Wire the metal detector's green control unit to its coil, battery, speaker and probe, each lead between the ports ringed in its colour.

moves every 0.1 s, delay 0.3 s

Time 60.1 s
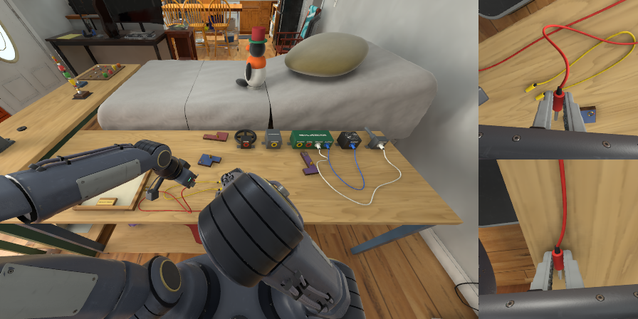C549 R513659317530595499504500600014e502545266 L454627332514595526413499550014e420534253 E500549

R500498499e530493521 L500498499
R501487500500499500500e527491508 L499488499500498500500
R503472500500498500500 L498477499500497500500
R507457501500494500500 L496465499500495500500
R512447504500490500500 L494457500500494500500
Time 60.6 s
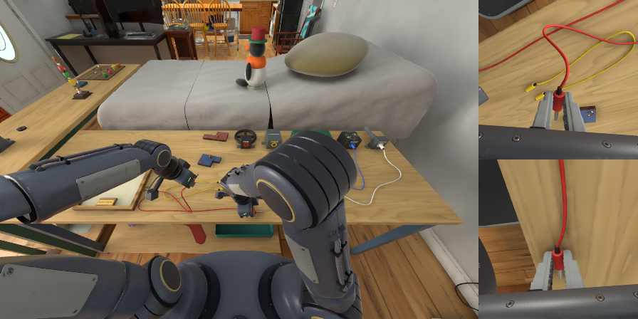C549 R513658317530596499504500600014e518539277 L453627332514596526413499550014e420534253 E500549

R518443506500485500500 L494452500499493500500
R522443508500482500500e555489480 L494450500499493500500
R524444509500480499500 L493449500500492500500e510499488
R525444509500480499500 L493449500500492500500e509499491
R524444508500480499500 L495449500500492500500
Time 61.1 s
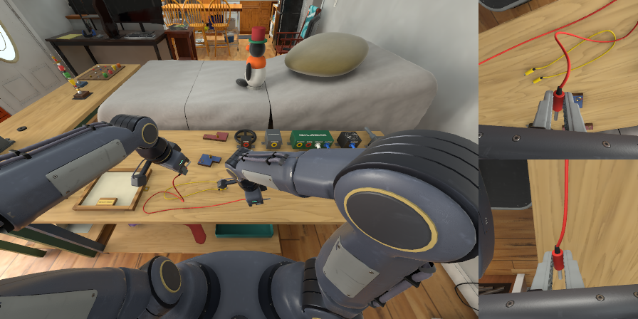C548 R519634320529596504486500599014e538532268 L450606333512596527408500540014e425533243 E500549

R523443508500479500500 L497448502500492500500
R523442509500479500500 L502449503500492500500
R523444509500480499500 L507452505500492500500
R523444509500480499500 L516456509500492500500
R524443509500479499500 L526461512500492500500
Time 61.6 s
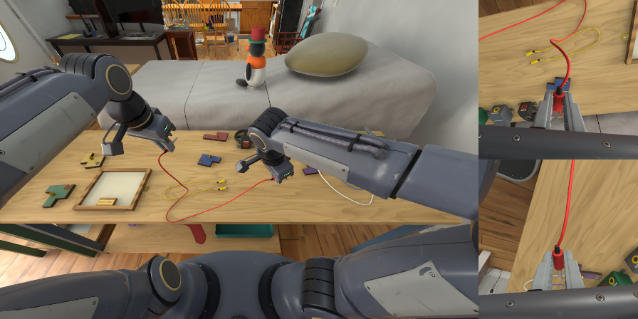C548 R531604324525596515451499587014e564531258 L448579333508596528404500526014e427533240 E500549

R527447510500479499500 L536472515500493500500
R532448512500479500500 L544481518500493500500
R537456514500479500500 L548492518500494500500
R543461517500479499500 L550498518500495500500
R548471518500480499500 L548504518500496500500
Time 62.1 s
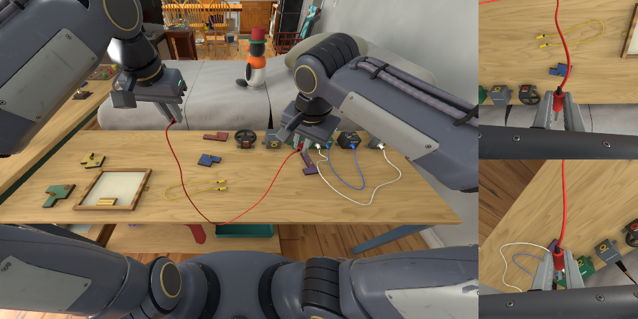C549 R544575330518596523423499564014e576533253 L460559339504596529401500513014e416536262 E500549

R552479519500481499500 L545510519500497500500
R555487520500482500500 L542517521501497500500
R556494521500483500500 L539523522
R555503523501485499500 L533529522501498500500e520512528
R552511525501486499500 L527534522500498500500
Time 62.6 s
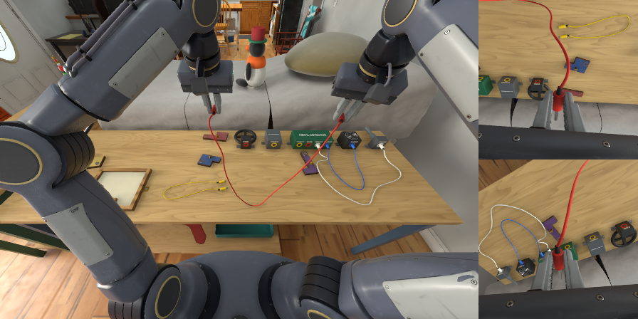C549 R568559339509596527405499532014e577534252 L484561349501596528400500504014e427541290 E500549

R544523527501487499500 L520539521
R538534529501489499500 L515543521500499499500
R525543528501492499500e490504531 L509545519
R512549527500495500500e492505528 L506546518
R501554526500497500500e494505524 L505547519
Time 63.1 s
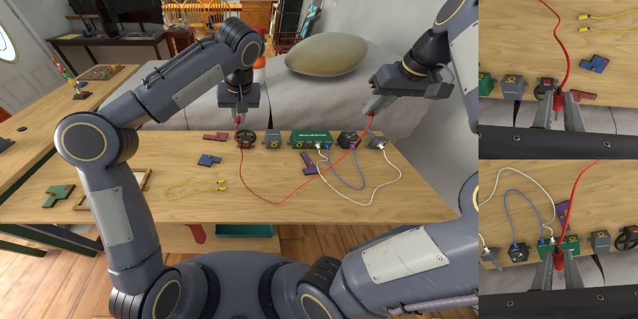C549 R595565352501596529400499507014e571533262 L500579361500596529400499501014e437547303 E500549

R496556524e495505522 L505546518
R492557523e493506523 L504548518
R490557523 L504548518
R490556522 L504546518e504521519
R491556522 L505546518e505523519
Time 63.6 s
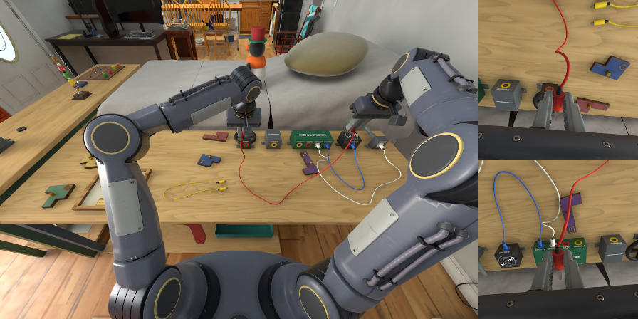C549 R600592366500596529400499501014e567535276 L503604371500596528400500501014e437554312 E500549

R492556522 L505547519e507524519
R492557523 L504546519e509524518
R492554522 L504541519e509523516
R493551522 L503537518e509523514
R494543523 L502530518e509521512
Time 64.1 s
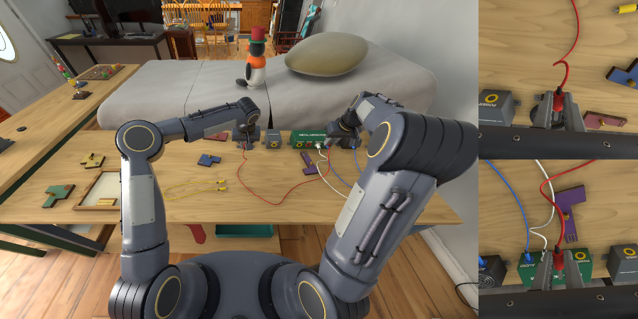C549 R596622378500596529400500501014e565541292 L506629381500596528400500501014e440565321 E500549

R496533522 L501524518e509519510
R497521520 L501517517e509517509
R499515517 L500513514
R499507510 L499506508
hold
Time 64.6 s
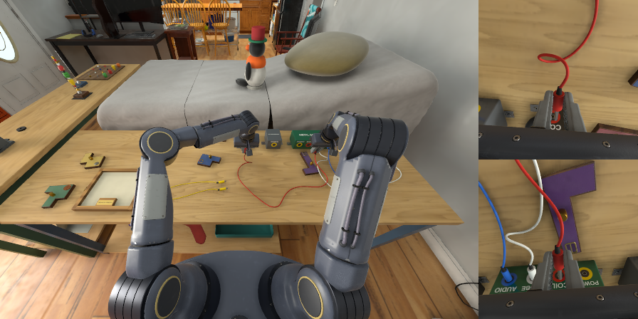C549 R594645390500596529400500501014e564553308 L508646391500596528400500501014e444576328 E500549

R499498499
hold
hold
hold
hold
R498498499
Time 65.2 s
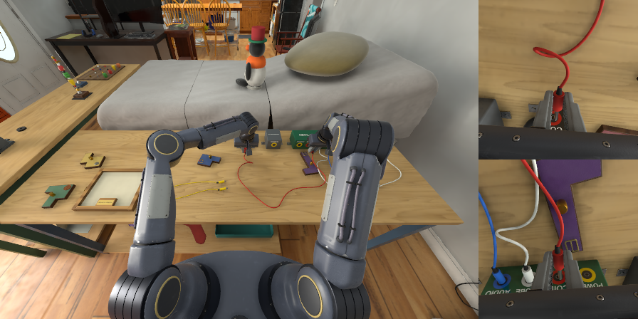C549 R594648394500596529400499501014e564557312 L508648394500596529400500501014e446580329 E500549

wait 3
R502505502 L502505502
R504510505500500499500 L503510505
R504510506 L503509507
R502504506 L501503507501500500500
R500500506 L500500506
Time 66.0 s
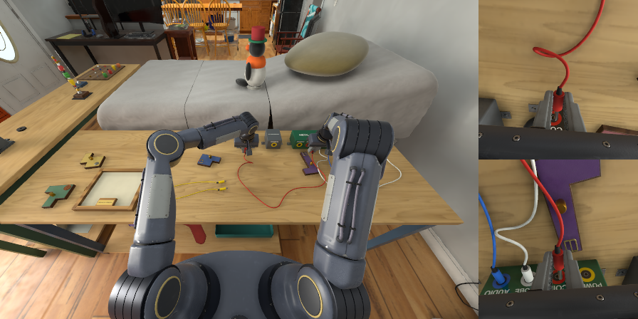C549 R594649394500596529400500501014e564558313 L508649394500596529400500501014e447580330 E500549

R499499507 L499500506
R499499509 L499499508
R499498511501500500500 L499499510
R499499512 L500499512
R500499512 L500499513
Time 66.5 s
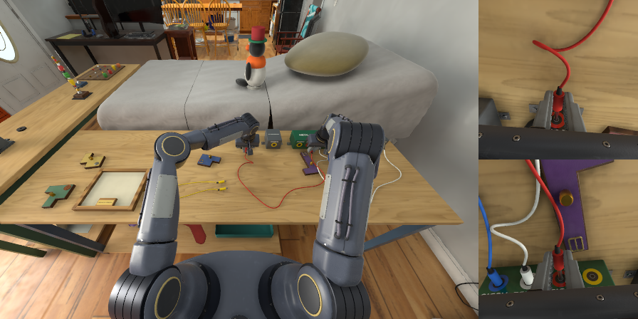C549 R595652398500596529400500501014e565562316 L509652398500596529400500501014e450583331 E500549

R500499512502500500500 L500499513502501500500
R499499512 L500499513503501500500
R499499513503500500500 L500499515504500499500
R499498513 L500499514504500499500
R500498509 L500499510
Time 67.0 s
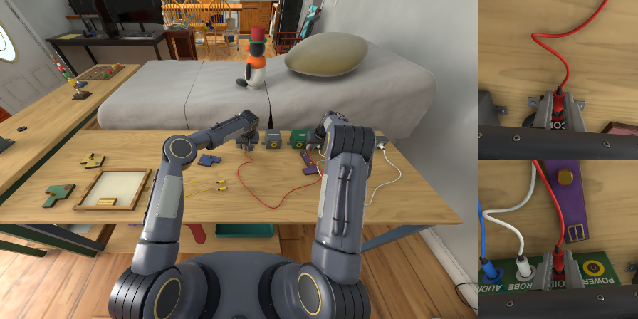C549 R595652403500596529400500500014e565566320 L509652403499596528400499501014e454587332 E500549

R500498509503500499500
hold
hold
R500499503502500500500 L500499503502500499500
R499499499501500500522 L500499498500500500522
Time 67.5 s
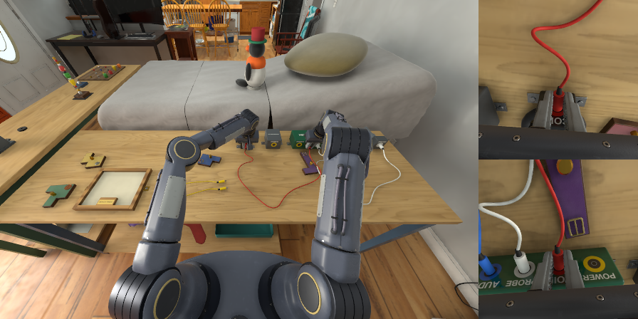C548 R595652406500596529400500500014e566569322 L509652407499596529400499501014e456588333 E500549

R499499498
L500499498
hold
R500498498500500500500
hold
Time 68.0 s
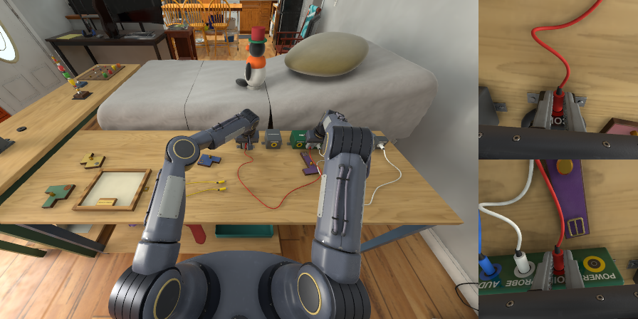C549 R595652405500596529400500501019e565567320 L509652405499596528400499501014e455587332 E500549

R500496498 L499497498
R500486496 L499487496
R498473492 L499475492500501500500e495491497
R492460485500504499500 L496461485500505500500
R483455479500509499500 L490457479500511500500
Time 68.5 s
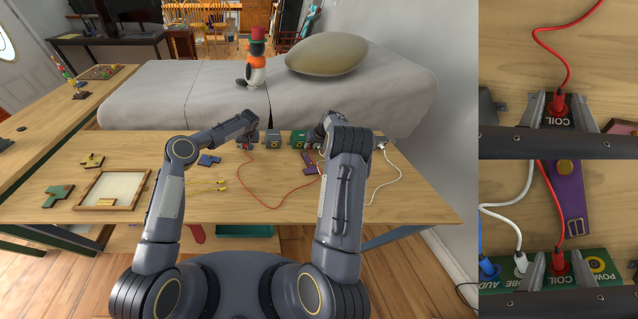C549 R595652404500596529400500501036e565567320 L509652405499596529400499501036e455587332 E500549

R470464471500517500500 L484465473500519499500
R460479464500523500500e459468471 L480481469500525499500
R455491460500526500500e453473471 L479493467500528500500
R454494458500528500500 L479497466500529500500
R455495458499528500500 L479499466500528500500e457497487
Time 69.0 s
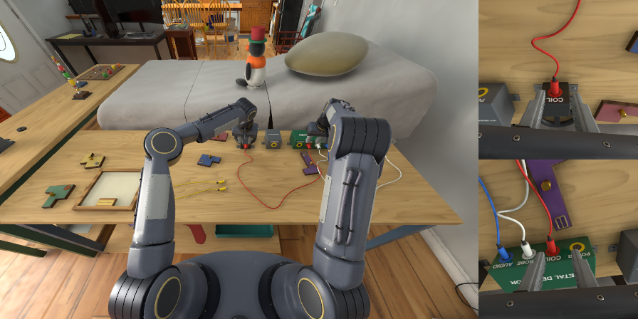C549 R588634396504595530401500514036e558553309 L505635397504596529401499516036e444576327 E500549

R454495459499528500500 L479500467500528500500
R454496459500528500500 L479500467499528500500
R454497458500528500500 L479500466499528500500
R454496458500527500500e451504468 L479502466499528500500
R453496458499527500500e452508467 L478507465500528500500
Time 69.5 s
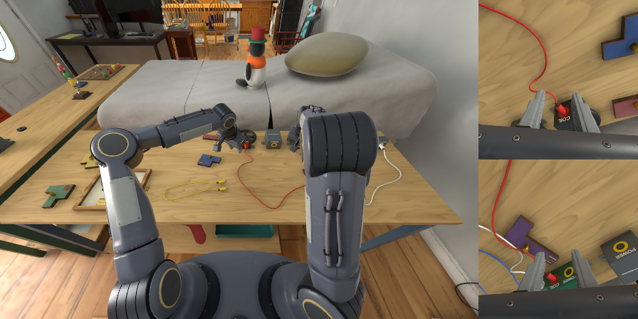C549 R565631375518596524419500559036e534542293 L495633380518595524422499563036e421571320 E500549

R454496458500527501500e457510467 L478518464500527500500
R458496461500525501500 L479526467499523500500
R466497469500521500500 L484526474499517500500e478518493
R477498479499514500500 L491519484500510500500
R489500489499507500500 L496512492
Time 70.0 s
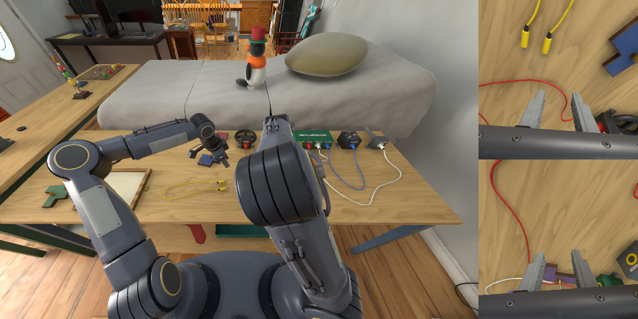C549 R541629354527595513457500590036e509543275 L483637362527596512462499592036e403573311 E500549

R497500496
hold
R500499500500500501500 L501499499500500500500
R501499500 L500500499
L500508498
